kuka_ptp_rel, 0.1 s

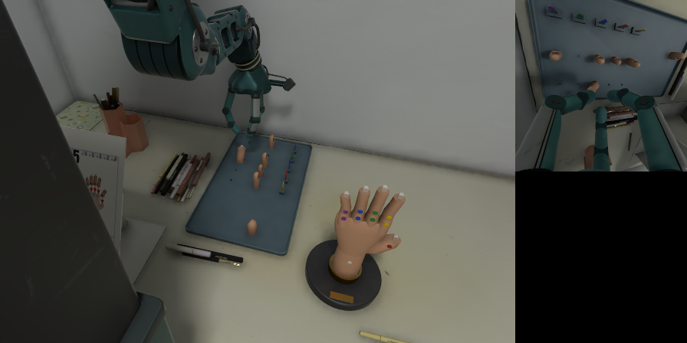R joints -1 15 69 -16 -63 -154, 462 -18 100, -27 -1 -96, -90 37 25, 22, tips 0 -19 152, 17 10 153, -17 10 153. Torso joints 837. Base. Camera -163 -214 553, 72 19 -67, 28 -96 3

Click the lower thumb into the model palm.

PTP_REL {A1 -0.28, A2 1.02, A3 -3.74, A4 -0.34, A5 2.86, A6 0.58}
